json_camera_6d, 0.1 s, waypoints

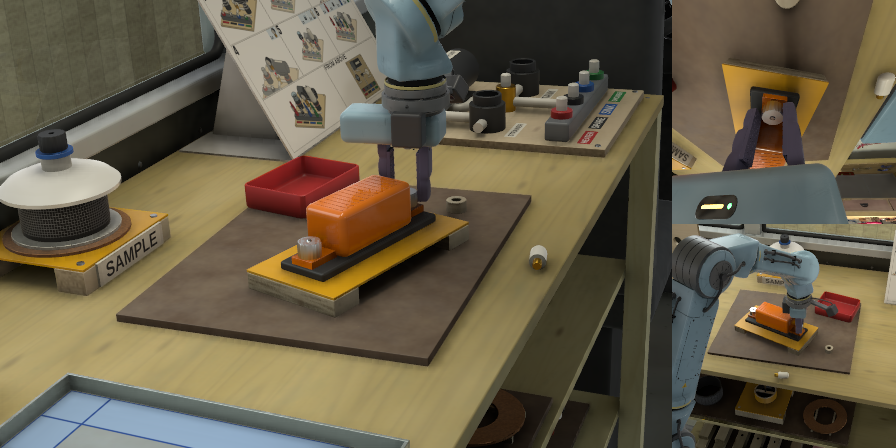R 87 -38 1149, 6 92 38, 95 7 -31, 27. Camera 1331, -6 -92 -38
{"arm": {"position": [0.087, -0.038, 1.149], "rotation": [0.309, -0.379, 0.872, 0.949, 0.070, -0.306], "gripper": 0.027}}

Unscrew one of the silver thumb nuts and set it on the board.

{"arm": {"position": [0.086, -0.035, 1.144], "rotation": [0.687, -0.315, 0.654, 0.724, 0.226, -0.652], "gripper": 0.027}}
